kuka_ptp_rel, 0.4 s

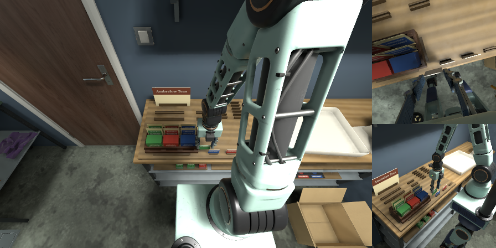R joints -5 21 4 144 -8 15 17, 312 38 944, 0 -1 -100, 0 -100 1, 59. Torso joints 455. Base. Head 0 55. Camera -8 135 1580, 57 0 -82, 0 -100 0

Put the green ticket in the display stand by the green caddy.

PTP_REL {A1 -17.32, A2 3.90, A3 0.27, A4 -5.04, A5 -0.95, A6 1.27, A7 18.32}
GRIP(49.5)
